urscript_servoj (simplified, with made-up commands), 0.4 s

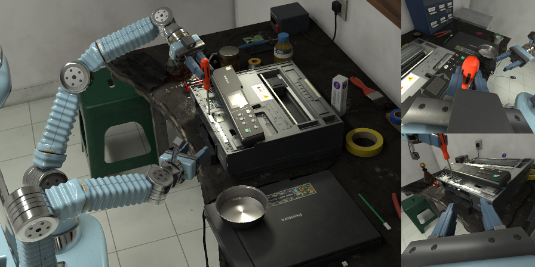R joints -87 5 -70 117 85 30 69, 510 4 164, 57 79 -24, 81 -58 0, 48. L joints 28 23 35 54 29 80 -68, 590 220 271, 37 -85 -37, -92 -40 0, 24. Torso joints 254. Camera 338 -1365 1298, 11 78 -62, 98 -19 -7
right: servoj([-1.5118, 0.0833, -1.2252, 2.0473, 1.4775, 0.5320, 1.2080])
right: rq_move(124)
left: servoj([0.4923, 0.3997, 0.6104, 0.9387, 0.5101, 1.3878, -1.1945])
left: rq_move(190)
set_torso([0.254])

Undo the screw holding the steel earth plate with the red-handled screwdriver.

right: servoj([-1.5074, 0.0899, -1.2256, 2.0438, 1.4785, 0.5383, 1.2111])
left: servoj([0.5005, 0.0169, 0.5585, 1.4907, 0.4302, 0.7057, -0.8797])
left: rq_move(254)
